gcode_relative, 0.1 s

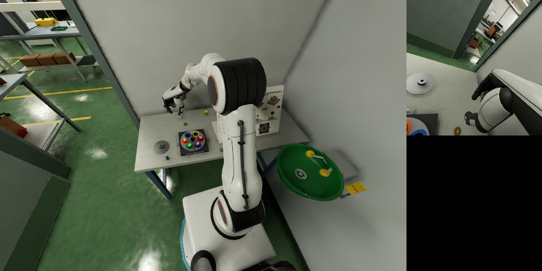R 672 125 130, 0 1 -100, 56 83 1, 21, tips 21 37 176, 22 97 178, 9 62 105, -14 57 94, -30 55 84. Base. Head -16 52. Camera 14 136 717, 58 -17 -79, -28 -96 0

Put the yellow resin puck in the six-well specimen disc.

G91 G1 X1.2 Y-4.5 Z-1.0 A0.0 B0.0 C-2.0 S21.1
